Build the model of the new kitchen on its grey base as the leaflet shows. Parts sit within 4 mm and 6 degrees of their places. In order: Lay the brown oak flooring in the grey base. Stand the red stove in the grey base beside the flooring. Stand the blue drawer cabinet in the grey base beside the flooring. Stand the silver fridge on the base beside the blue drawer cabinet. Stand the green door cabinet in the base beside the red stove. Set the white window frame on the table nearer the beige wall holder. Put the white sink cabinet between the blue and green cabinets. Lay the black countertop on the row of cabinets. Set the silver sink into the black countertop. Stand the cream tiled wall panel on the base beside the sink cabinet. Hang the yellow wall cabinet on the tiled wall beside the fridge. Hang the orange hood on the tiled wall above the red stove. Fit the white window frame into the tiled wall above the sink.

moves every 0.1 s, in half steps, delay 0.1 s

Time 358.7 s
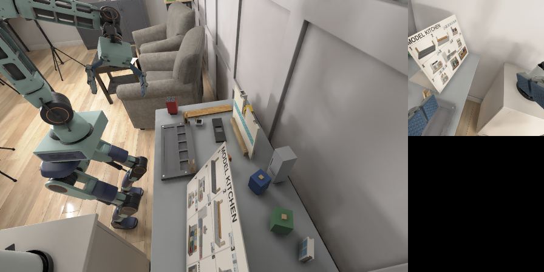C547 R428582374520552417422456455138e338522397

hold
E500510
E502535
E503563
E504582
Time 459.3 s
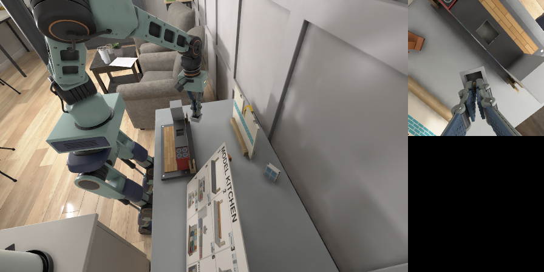C547 R484631407501600500408501539004e433518349

R483496475500540500500
R481498475500542502500
R481500477500542502500
R481500477500540500500
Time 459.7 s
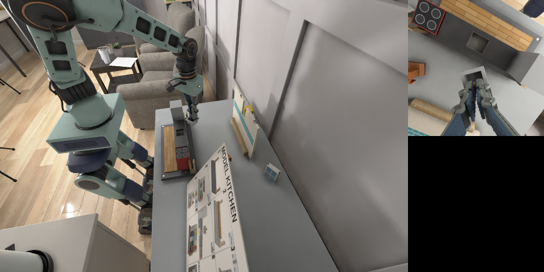C547 R481630402501600500422501562004e426513350

R479502479500540500500e472480507
R475504479500540500500e474482507
R475504481498540500500e474480511
R473504483500540502500e477480517
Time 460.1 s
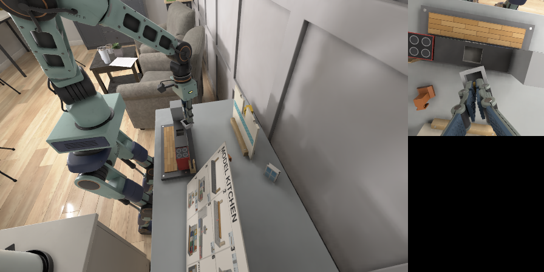C547 R476630397501600500448500586004e420508352

R473506485500540502500e479480517
R476508489500536500500e481484517
R480512491500528500500e489490514
R484514493500518500500e494494508
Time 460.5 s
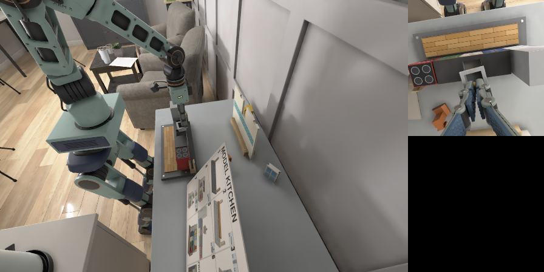C547 R470632393500600500476500597004e415504356

R490508496500508500500e498498504
R496502500e500500502
Re502500500
hold
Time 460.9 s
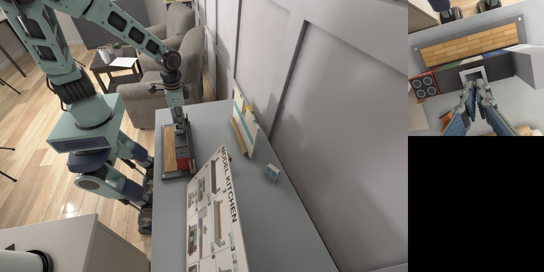C547 R467633392500600500484500599004e414503357

hold
R502504498
R502508498
R502512500
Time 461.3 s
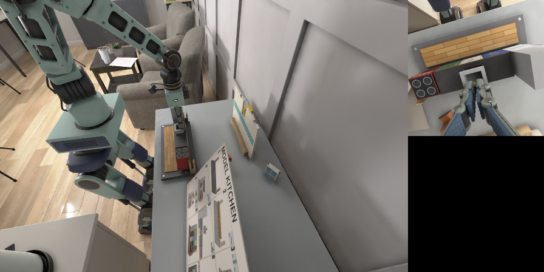C547 R467634392500600500484500599004e415503357

R500514500
R500518498
R498522500
R500524500
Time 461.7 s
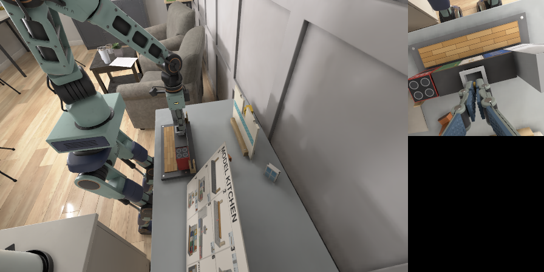C547 R468637392500600500484500599004e417504357

R500522500
R500514500
hold
hold
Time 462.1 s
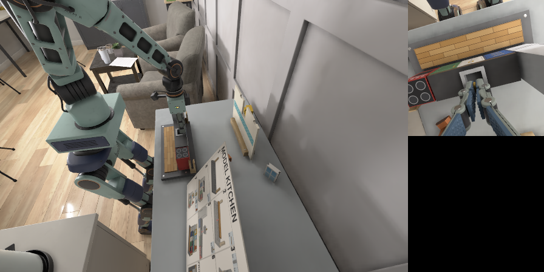C547 R468641392500600500484500599004e421506357

R498504500500500502511
hold
hold
R500502500
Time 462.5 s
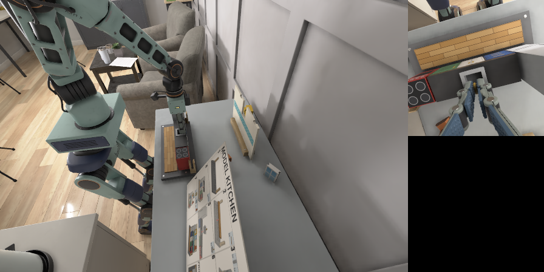C547 R468641392500600500484500599013e421506356

R500494500500502500500
R502478500
R504456500500508502500e472488501
R512436497498518508500e472488501
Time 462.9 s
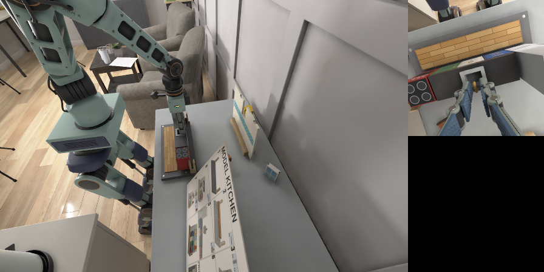C547 R468639392500600500485500599017e419505357

R520434499499528512500e486494503
R528442501501532514500
R538454498503534514500
R546462498503534514500
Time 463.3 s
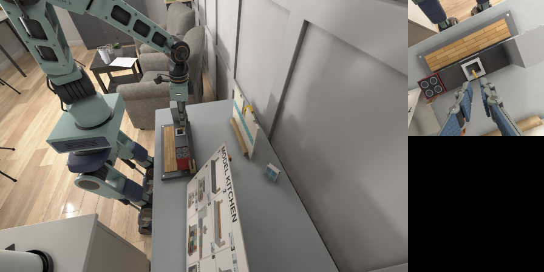C547 R472626392492600500504500600017e415504357

R550468498503534516500
R552472498503536514500
R554478498505534514517
R556482498504534512500
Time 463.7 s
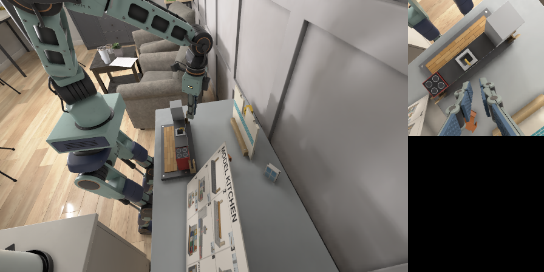C547 R482618391482598505530500595017e423508356

R558486498504534512500e547538486
R558486498506534512500
R560490497508534512500
R560492497508534510500
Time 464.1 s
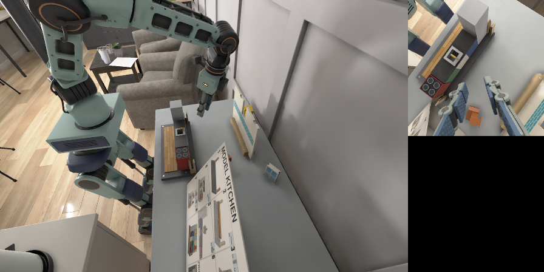C547 R495614391475596515554500584034e434517353

R560492497508534510500
R558492498508534510500
R560494497510534508500
R560496497510534506500
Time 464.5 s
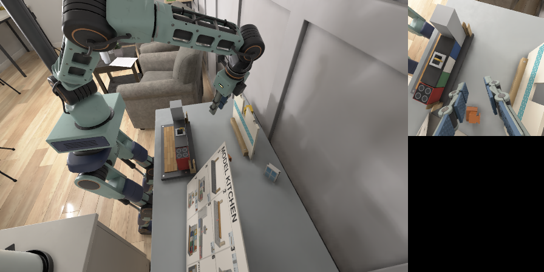C547 R508613390473592528574501567034e444526353

R560496497512534505500e530546491
R560498497512534507500
R560498497512534505500
R562498497512534503500
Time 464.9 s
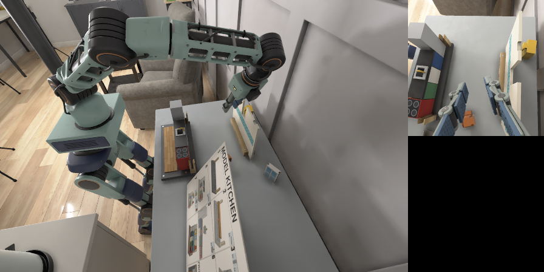C547 R521612389477587543589501546034e451536352

R560498497512534503500
R558498498512532503500
R550498498510526502500
R540500498508516500500
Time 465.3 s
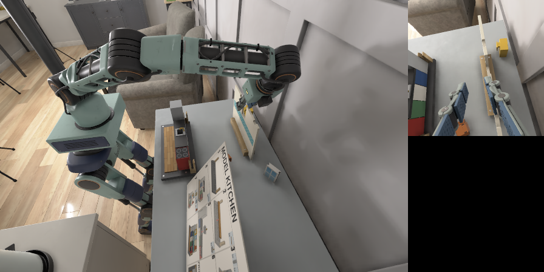C547 R534611389487582555597501523034e456545352

R526500499504508500500
hold
R502500502
hold
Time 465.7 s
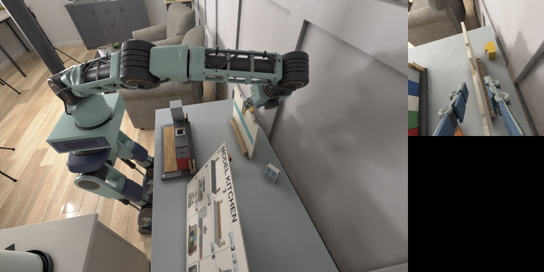C547 R540611389490580559599501515034e459550354

hold
R498512502
R496524506
R497546512
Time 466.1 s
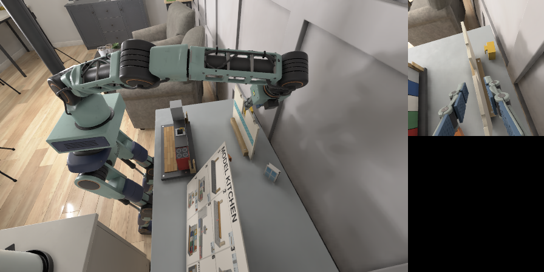C547 R540612389491580559599500515034e459550354

R495564518
R495570522e500516490
R497562520498500498500e501518488
R499544514e502514492
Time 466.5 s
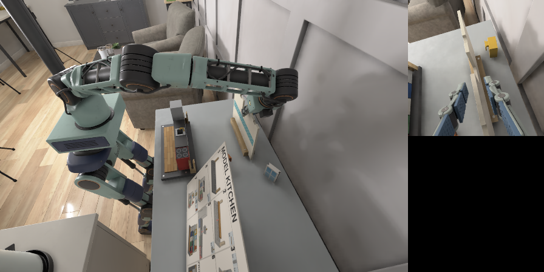C547 R539625393490580559599501515034e459552352

R498526508e502506498
R500510502e502502502
hold
R500500500
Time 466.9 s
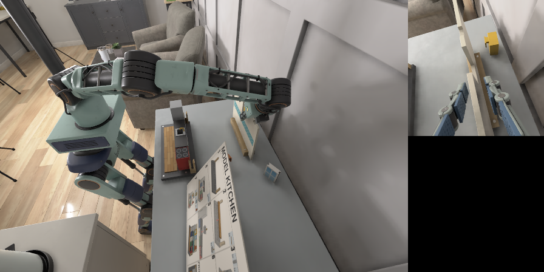C547 R539632395491581558599500515034e459554351

R500500500500500500466
R500500500
hold
hold
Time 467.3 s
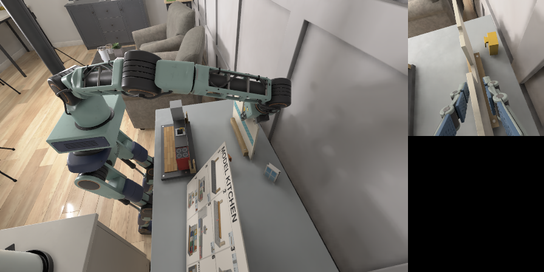C547 R539632395491581558599500515025e459554351

hold
hold
R500498500
R500484500
